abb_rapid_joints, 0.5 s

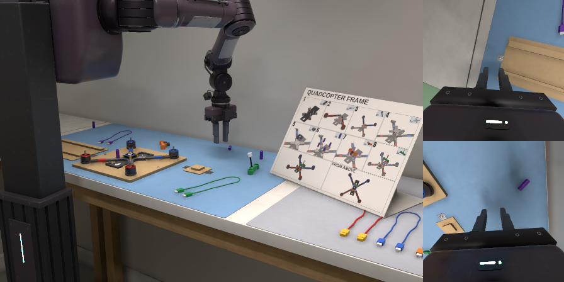R joints 88 32 -120 76 -60 5 -109, 537 -221 64, 0 0 -100, 91 -42 0, 30. L joints 95 105 -120 126 -57 -34 -77, 337 457 132, 29 25 -92, 4 -97 -25, 22. Torso joints 870. Base. Camera -895 -925 494, 86 44 -26, 46 -89 -1
T_ROB_R: MoveAbsJ [88.1,32.3,-119.6,76.4,-59.6,4.9,-109.1], vmax, fine, tool0;
T_ROB_R: g_MoveTo 29.8;
T_ROB_L: MoveAbsJ [95.0,105.2,-119.5,126.3,-56.6,-34.5,-76.8], vmax, fine, tool0;
T_ROB_L: g_MoveTo 22.4;
Set_torso [870.2];
Set_base [0.0,0.0,0.0];

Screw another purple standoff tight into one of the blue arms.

T_ROB_R: MoveAbsJ [87.5,34.1,-118.5,77.4,-57.8,3.0,-106.1], vmax, fine, tool0;
T_ROB_L: MoveAbsJ [95.0,105.2,-119.5,126.3,-56.7,-34.5,-76.8], vmax, fine, tool0;
Set_base [0.1,0.0,0.0];
